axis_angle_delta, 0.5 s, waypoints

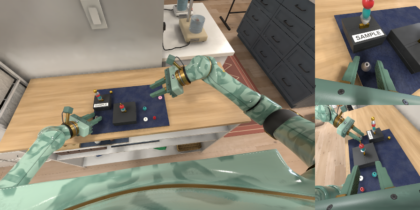R 437 -36 179, 7 82 -57, 100 -8 2, 34. L 429 257 24, 66 -44 -61, -56 -83 -1, 34. Base. Camera 101 -9 621, 51 -7 -86, -13 -99 0

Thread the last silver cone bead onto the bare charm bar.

right position: 0.0 0.0 0.0
left position: 0.0 0.0 0.2; gripper: 1.7
base: 0.0 0.0 0.0
